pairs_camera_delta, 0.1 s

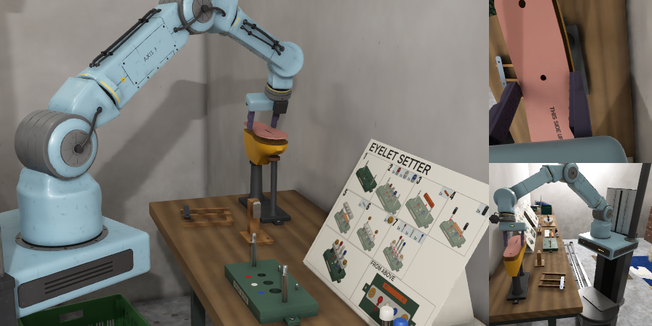R 72 -104 1719, -13 78 61, 96 -6 29, 54. Base. Camera 1341, 1 -97 -24

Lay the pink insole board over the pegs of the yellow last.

position x=+0 y=+4 z=+1 rotation rx=+0.0 ry=+0.5 rz=+0.1 grip=-10 | base forward=+0 left=+0 turn_left=+0.0
